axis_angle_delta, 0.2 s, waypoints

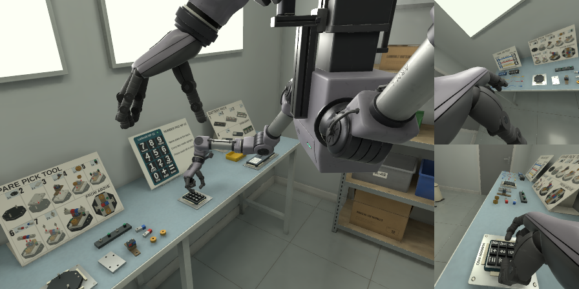R 467 -359 49, -26 35 -90, 78 63 2, 19, tips 12 23 111, 23 70 110, 5 44 74, -11 40 66, -27 38 59. L 411 317 631, 0 0 -100, -100 0 0, 96, tips 15 12 123, 26 -105 124, 5 -106 125, -16 -106 122, -40 -102 103. Base. Camera 306 742 759, 5 -92 -39, -100 -4 -3

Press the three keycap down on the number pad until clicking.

right position: -0.5 -4.3 3.3; rotation: 0.04 -0.02 -1.00 7.6; gripper: 3.0; thumb: 0.4 -0.7 -0.2; index: 0.1 0.7 0.0; middle: 0.0 0.0 0.0; ring: 0.0 0.0 0.0; little: 0.0 0.0 0.0
left position: 0.0 0.0 0.0
base: 0.0 0.0 0.0
